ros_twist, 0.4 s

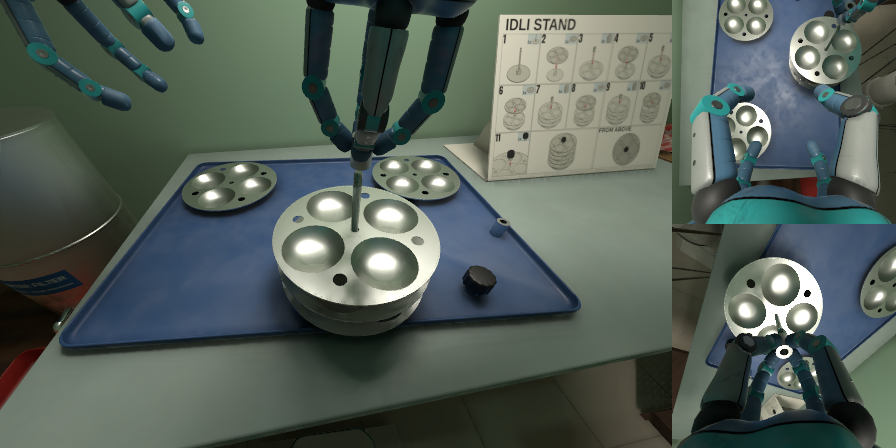R 333 -48 190, 13 7 -99, 98 -18 11, 12, tips 0 -12 123, 11 0 123, 0 13 123, -14 0 122. L 439 135 229, 0 -60 -80, -72 -56 42, 86, tips 0 50 124, 49 0 123, 0 -49 123, -49 0 123. Base. Head -6 42. Camera 160 -9 258, 74 -8 -67, -10 -99 0

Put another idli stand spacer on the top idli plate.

right_twist: {linear: {x: -0.001, y: 0.002, z: -0.014}, angular: {x: 0.00, y: 0.00, z: 0.00}}
right_gripper: {position: 0.001}
right_thumb: {thumb_x: 0.000, thumb_y: 0.000, thumb_z: 0.000}
right_index: {index_x: 0.000, index_y: 0.000, index_z: 0.000}
right_middle: {middle_x: 0.000, middle_y: 0.000, middle_z: 0.000}
right_ring: {ring_x: 0.000, ring_y: 0.000, ring_z: 0.000}
left_twist: {linear: {x: 0.000, y: 0.000, z: 0.000}, angular: {x: 0.00, y: 0.00, z: 0.00}}
left_gripper: {position: 0.085}
left_thumb: {thumb_x: 0.000, thumb_y: 0.000, thumb_z: 0.000}
left_index: {index_x: 0.000, index_y: 0.000, index_z: 0.000}
left_middle: {middle_x: 0.000, middle_y: 0.000, middle_z: 0.000}
left_ring: {ring_x: 0.000, ring_y: 0.000, ring_z: 0.000}
cmd_vel: {linear: {x: 0.000, y: 0.000}, angular: {z: 0.000}}
head: {pan: 0.00, tilt: 0.00}
